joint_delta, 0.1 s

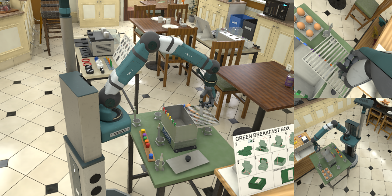R joints 24 28 90 59 -6, 523 -192 291, -54 17 -83, 79 -25 -56, 5, tips 18 51 117, 22 70 98, 5 72 104. Torso joints 677. Base. Camera -440 -996 1033, 51 69 -51, 82 -57 5

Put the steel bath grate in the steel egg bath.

R456430610449539495t501511493i500498499m500498500 B500500500
